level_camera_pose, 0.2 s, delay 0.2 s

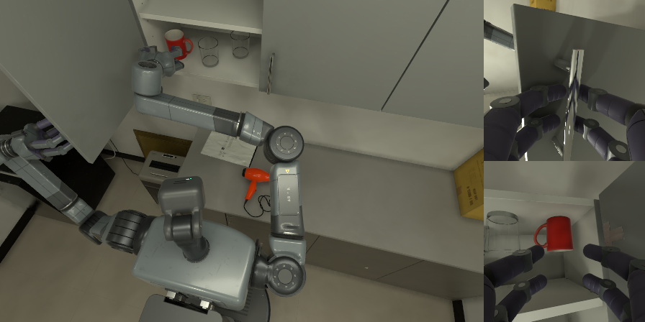R -289 625 841, -6 41 91, -100 -5 -4, 50, tips 22 -35 176, 22 34 176, -22 34 176, -22 -34 176. L -536 664 532, 96 -11 26, -26 4 97, 9, tips 22 21 174, 22 -7 173, -22 -14 173, -22 12 173. Camera 2297, -1 85 53, 100 2 0
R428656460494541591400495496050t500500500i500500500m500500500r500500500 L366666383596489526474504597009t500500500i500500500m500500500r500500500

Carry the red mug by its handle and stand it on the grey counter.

Rt500500501i500501501m500501501r500499501 L366666383596489526474504597000t500481492i500525487m500525488r500474487
